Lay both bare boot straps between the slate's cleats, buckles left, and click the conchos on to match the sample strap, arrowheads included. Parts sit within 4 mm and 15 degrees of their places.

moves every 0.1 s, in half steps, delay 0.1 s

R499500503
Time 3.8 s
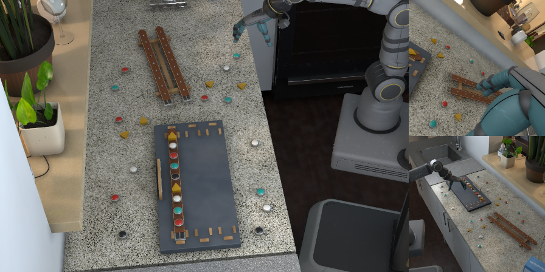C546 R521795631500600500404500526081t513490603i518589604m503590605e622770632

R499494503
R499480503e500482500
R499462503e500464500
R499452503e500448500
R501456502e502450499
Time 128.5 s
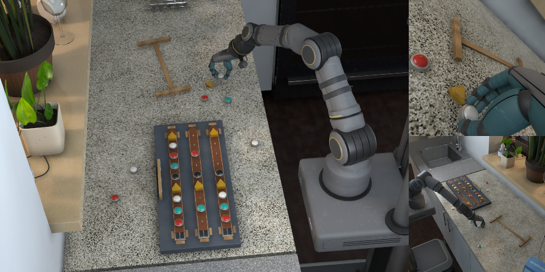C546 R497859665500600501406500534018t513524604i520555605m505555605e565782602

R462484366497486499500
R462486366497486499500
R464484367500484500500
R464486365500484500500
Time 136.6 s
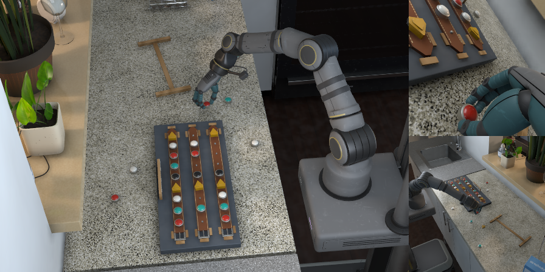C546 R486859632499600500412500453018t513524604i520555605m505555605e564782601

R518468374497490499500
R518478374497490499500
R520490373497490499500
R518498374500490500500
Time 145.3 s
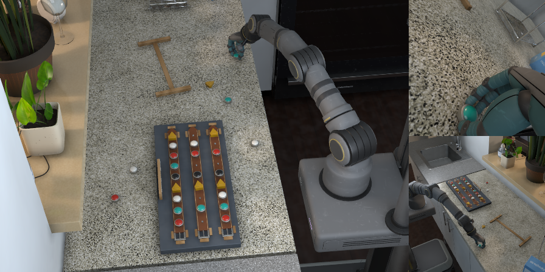C546 R511866702500600500442500581018t513523604i520554605m505554605e558801612

R475476410500472500500
R469480382500464500500
R468482370499460498500
R465482364499460498500
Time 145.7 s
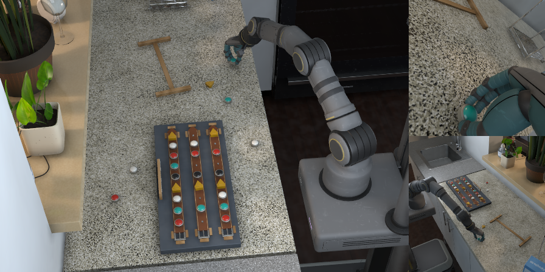C546 R508862689500600501431499572018t513523604i520554605m506554605e560789606

R465482362497458499500
R465482362498458501500
R465484364498458501500
R465484364497458499500
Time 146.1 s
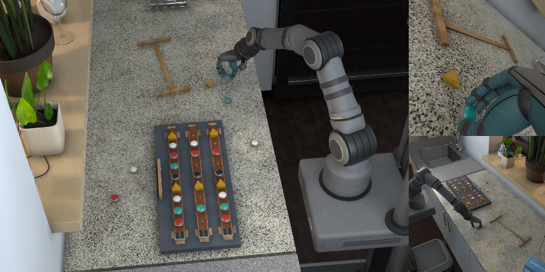C546 R502859666500600501416499554018t513523604i520554605m506554605e566777596

R465484364497458499500
R465482364499458498500
R465484364500458500500
R464484365500458500500
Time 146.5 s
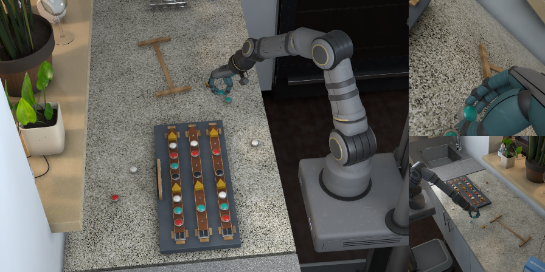C546 R496857642500600501405500531018t513523604i520554605m506554605e570770588

R464484365497458499500
R464486365497458499500
R465488364497458499500
R465494364498458501500
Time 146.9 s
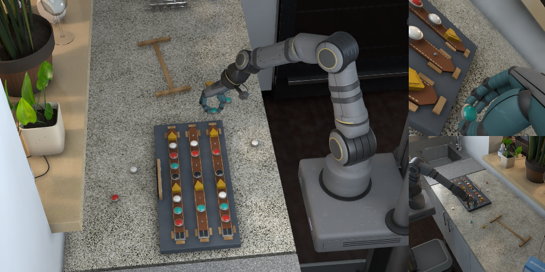C546 R490854619500600501400500506018t513523604i520554605m506554605e571766581

R465496364498458501500
R465500364500458500500
R466500366500460500500
R467504372500462500500t502512497e484504498
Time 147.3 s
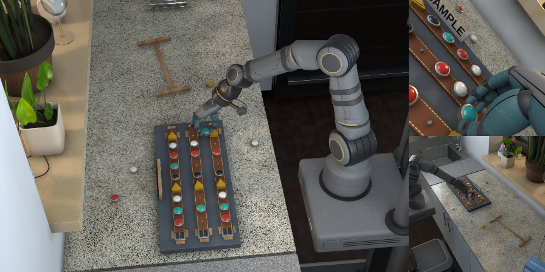C546 R485853595500600501402500481018t513523604i520554605m506554605e570765576

R470510384497464499500e479508507
R476518412497472499500
R483522442498482501500
R491518471500492500500
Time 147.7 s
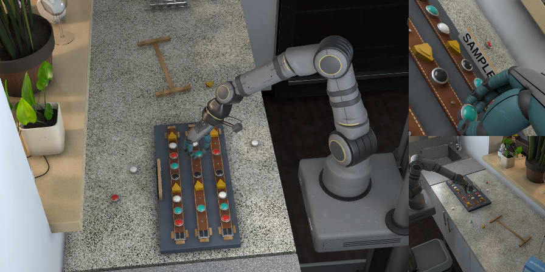C546 R480855574500600500408500460018t513523604i520554605m506554605e567766576

hold
hold
hold
R499504503498498501500
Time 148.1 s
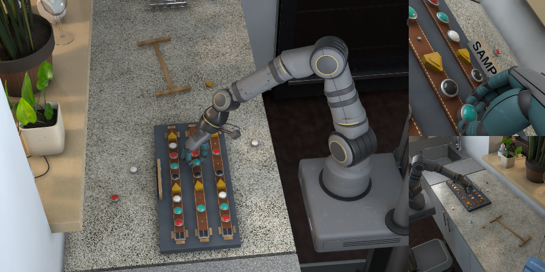C546 R479857571500600500410500457018t513523604i520554605m506554605e565767576

R497508503
R497510503
R498510501
R500508500
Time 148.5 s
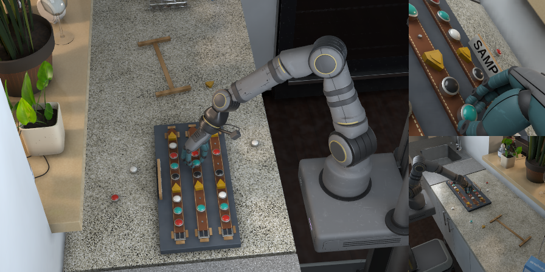C546 R478858571500600500410500456018t513523604i520554605m506554605e565767578

R500508500
hold
hold
hold
